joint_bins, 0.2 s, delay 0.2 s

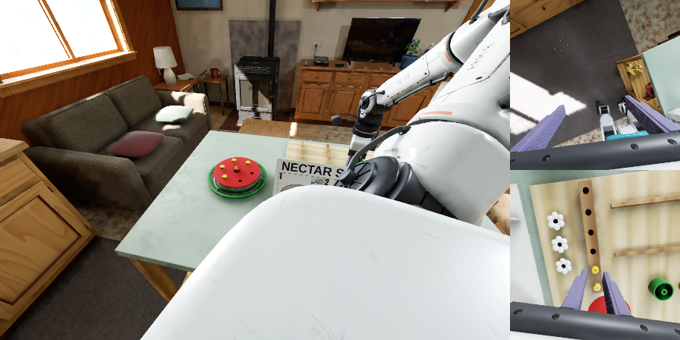R joints 32 133 -91 97 -46 45 -55, 66 -672 79, 0 0 -100, 1 -100 0, 32. L joints 145 24 -124 74 -42 99 -141, 464 177 409, 0 0 -100, 0 -100 0, 128. Torso joints 398. Base. Head -62 40. Camera 110 -75 526, 36 -68 -64, -88 -47 0

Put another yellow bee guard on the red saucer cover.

128 121 124 127 127 121 129 64 128 128 128 128 128 128 128 255 128 128 128 128 128 128
